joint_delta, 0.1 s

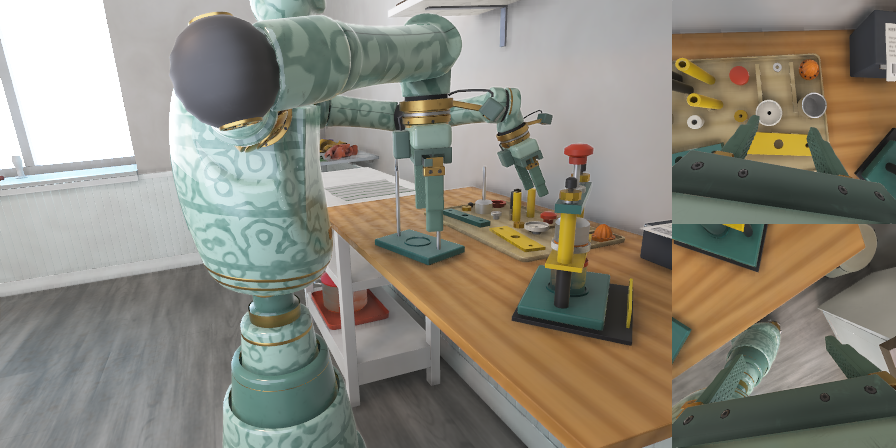R joints 135 81 -119 134 -116 114 -165, 327 -335 1080, 0 0 -100, 0 -100 0, 110. L joints 84 16 -77 74 87 -100 -91, 631 83 1008, 40 1 -92, 5 -100 0, 67. Torso joints 352. Base. Camera 246 -930 1241, -8 96 -28, 100 7 -7

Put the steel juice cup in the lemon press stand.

R500501500500500500499500 L475433504393401619366500
